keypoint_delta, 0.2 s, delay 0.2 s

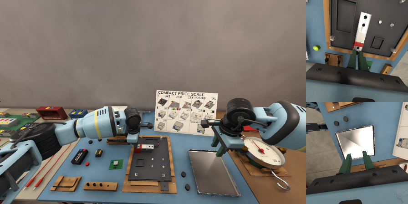R 276 416 261, -1 100 0, 2 0 100, 33. L -96 522 357, 0 100 -1, -4 -1 -100, 8. Base. Camera 601, 0 55 84, 100 0 0

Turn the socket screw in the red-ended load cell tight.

R500500500500500505500500496 L500500499485500516515500484 B500500500
